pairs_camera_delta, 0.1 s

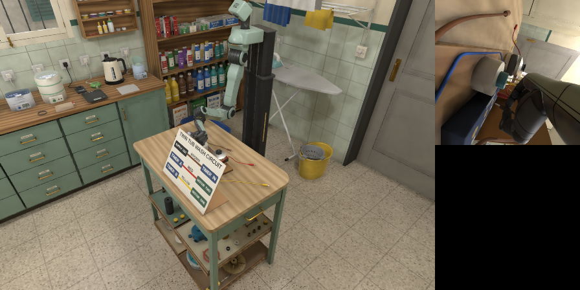R -153 2 1703, -59 71 -37, 76 34 -55, 0, tips 23 42 129, 25 66 132, 8 55 75, -13 52 66. Base. Camera 1077, -1 -81 -58

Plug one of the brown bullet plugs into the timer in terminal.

position x=+0 y=+2 z=+1 thumb thumb_x=+1 thumb_y=+10 thumb_z=-5 index index_x=+1 index_y=-7 index_z=-4 middle middle_x=+0 middle_y=+0 middle_z=+0 ring ring_x=+0 ring_y=+0 ring_z=+0 | base forward=+0 left=+0 turn_left=+0.0
